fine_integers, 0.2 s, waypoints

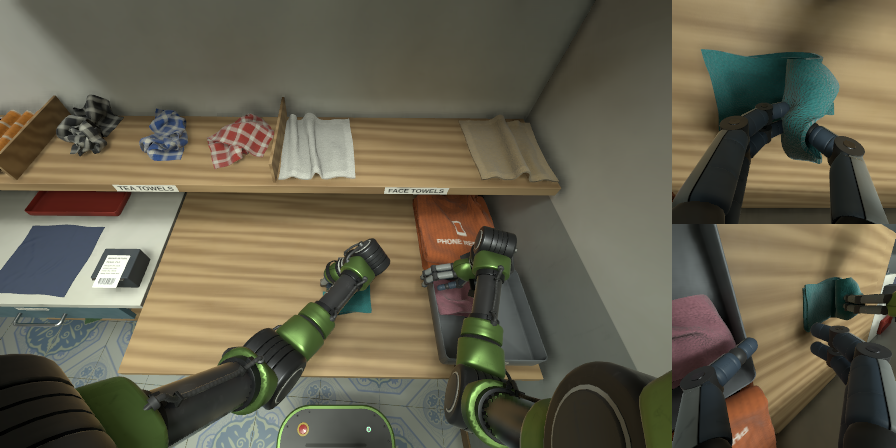R 486 -288 133, 0 63 -78, 1 78 63, 59, tips 0 -39 146, 12 37 146, -12 37 146. L 498 -9 77, 7 4 -100, 1 100 4, 0, tips 0 14 144, 12 -3 146, -12 -3 147. Base. Head 0 54. Camera 107 -2 968, 58 0 -82, 0 -100 0
48604,-28798,13257,-125,-29585,-10502,5868,0,-3861,14552,1152,3712,14631,-1151,3722,14644,49802,-862,7667,119,30670,619,0,0,1411,14428,1151,-259,14606,-1151,-308,14663,0,0,0,-9,9507

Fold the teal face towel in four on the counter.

48591,-28790,13261,-126,-29585,-10502,5925,0,-3843,14546,1152,3744,14633,-1151,3718,14639,49803,-2630,6796,-2,30584,1039,0,0,-1903,12409,1152,2278,13054,-1152,2320,13009,11,-12,-1,3,9507
